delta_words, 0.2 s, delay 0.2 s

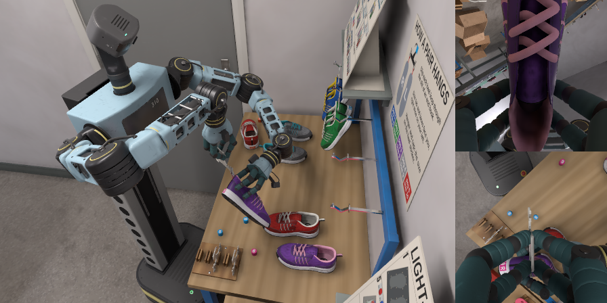R -98 679 738, 0 99 10, 81 -6 58, 0, tips 19 -5 130, 19 7 131, -19 7 130, -19 -5 130. L -56 782 665, -71 17 -68, 47 -61 -64, 32, tips 18 25 129, 19 -24 130, -19 -24 130, -19 22 129. Base. Camera 1835, -8 67 73, 99 12 0

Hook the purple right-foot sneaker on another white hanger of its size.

R right 0 open 1t500522487i500462468m500464471r500534473 L left 16 down 13 away 22 tipaway 23 tipleft 16 close 15t500481493i500531485m500532485r500469485 B500500500
